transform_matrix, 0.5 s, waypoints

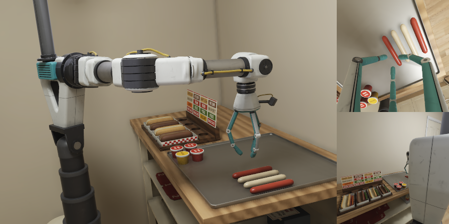R 296 -682 89, 0 1 -100, -100 -2 0, 39, tips 0 -26 199, 22 13 199, -22 13 199. Base. Camera -625 -1296 504, 67 71 -23, 71 -70 -10
matrix: 0.019 -1.000 -0.001 0.296 -1.000 -0.019 0.010 -0.682 -0.010 0.001 -1.000 0.089; gripper: 0.039; thumb: 0.000 -0.026 0.199; index: 0.022 0.013 0.199; middle: -0.022 0.013 0.199
base: 0.000 0.000 0.000

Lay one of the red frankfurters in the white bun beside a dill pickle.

matrix: 0.021 -1.000 -0.001 0.268 -1.000 -0.021 0.001 -0.800 -0.001 0.001 -1.000 0.065; middle: -0.021 0.012 0.199
